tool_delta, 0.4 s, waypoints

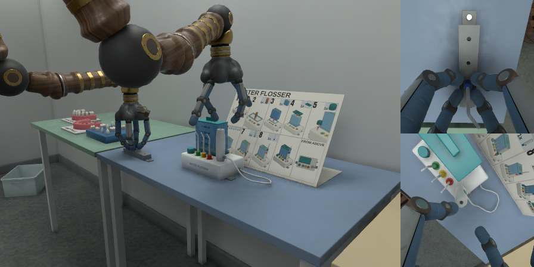R 73 161 911, 7 100 2, 77 -4 -64, 48, tips 0 -34 179, 145 0 158, 0 34 179, -146 0 158. L -277 323 1187, 0 100 0, -1 0 -100, 25, tips 0 22 179, 22 0 179, 0 -22 179, -22 0 179. Base. Camera 365, 0 23 97, 100 1 0

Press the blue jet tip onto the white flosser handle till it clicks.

R458561470493537492502t500499500i501500499m500501500r500500501 L500501499500499500485t500493500i492500500m500509500r508500500 B500500500
